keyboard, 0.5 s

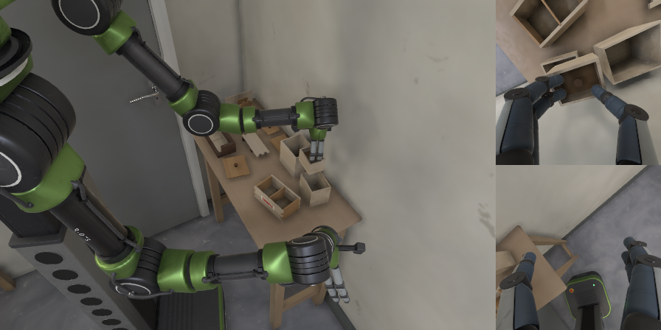R 193 772 377, 42 91 4, -13 11 -99, 126, tips 0 -75 146, 12 74 147, -12 74 147. L 196 814 820, 0 100 1, 7 -1 100, 39, tips 0 28 145, 12 -30 146, -12 -26 146. Base. Camera 1005, -3 73 69, 100 4 0

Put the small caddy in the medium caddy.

L> d23 f19 s24 e3 z68 thumb 0 2 0 index 0 0 1
